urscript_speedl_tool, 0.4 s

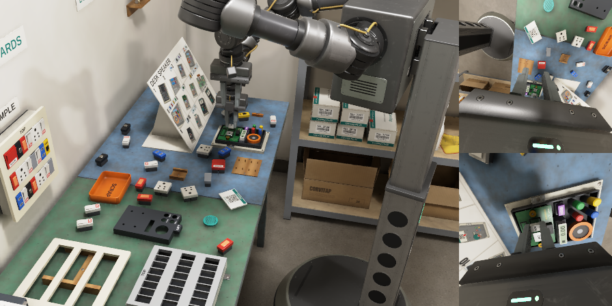R 22 988 1641, 0 100 0, 97 0 -22, 19. L 14 721 1323, 0 100 0, -97 0 23, 29. Base. Camera 1045, 1 56 83, 100 -2 0

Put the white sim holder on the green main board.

speedl(in_tool([0.003, 0.002, 0.044, 0.00, 0.00, 0.00]), a=5) # right
rq_move(254) # right
speedl(in_tool([0.000, 0.000, 0.000, 0.00, 0.00, 0.00]), a=5) # left
rq_move(189) # left
set_base([0.000, 0.000, 0.000])
